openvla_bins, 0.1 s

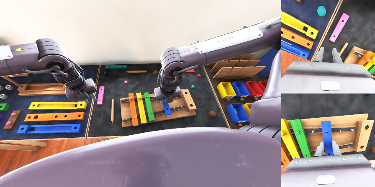R 131 41 594, 10 47 87, 98 -20 -1, 27. L -254 29 560, 0 49 87, 91 -36 21, 30. Base. Camera 1363, 0 -49 -87

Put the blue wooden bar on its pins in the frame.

128 130 131 129 129 129 0 128 128 128 128 128 128 69 128 128 128
